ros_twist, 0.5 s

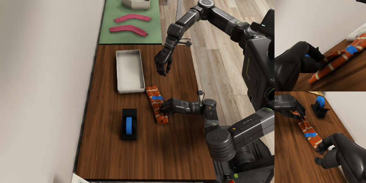R 494 -171 93, -9 11 -99, 77 64 0, 13, tips 15 33 125, 23 61 126, 6 61 125, -10 40 66, -22 39 60. L 527 41 34, 75 -8 -66, -65 7 -75, 0, tips 14 -43 125, 25 -53 126, 6 -55 125, -10 -41 58, -22 -40 53. Base. Camera 683 863 1078, -2 -68 -74, -100 5 -1

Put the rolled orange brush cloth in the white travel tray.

right_twist: {linear: {x: 0.000, y: 0.000, z: 0.000}, angular: {x: 0.00, y: 0.00, z: 0.00}}
right_gripper: {position: 0.013}
right_thumb: {thumb_x: 0.000, thumb_y: 0.000, thumb_z: 0.000}
right_index: {index_x: 0.000, index_y: 0.000, index_z: 0.000}
right_middle: {middle_x: 0.000, middle_y: 0.000, middle_z: 0.000}
right_ring: {ring_x: 0.000, ring_y: 0.000, ring_z: 0.000}
right_little: {little_x: 0.000, little_y: 0.000, little_z: 0.000}
left_twist: {linear: {x: -0.009, y: 0.001, z: 0.011}, angular: {x: 0.00, y: 0.00, z: 0.00}}
left_gripper: {position: 0.018}
left_thumb: {thumb_x: -0.001, thumb_y: 0.017, thumb_z: 0.000}
left_index: {index_x: -0.002, index_y: -0.008, index_z: -0.002}
left_middle: {middle_x: 0.002, middle_y: -0.010, middle_z: 0.000}
left_ring: {ring_x: 0.000, ring_y: 0.001, ring_z: 0.006}
left_little: {little_x: 0.000, little_y: -0.001, little_z: 0.004}
cmd_vel: {linear: {x: 0.000, y: 0.000}, angular: {z: 0.000}}
